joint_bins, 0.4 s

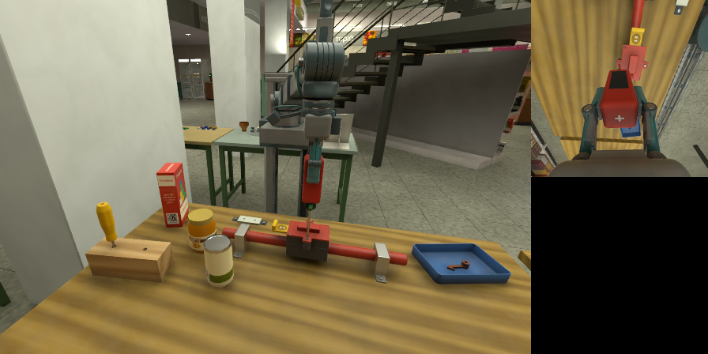R joints -14 100 230 231 0 -100 -84, 931 214 274, 0 0 -100, -99 -13 0, 41. Torso joints 700. Base. Camera 1471 239 485, -89 -23 -39, -25 97 0

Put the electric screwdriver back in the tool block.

135 136 133 133 131 118 124 84 128 128 128 128
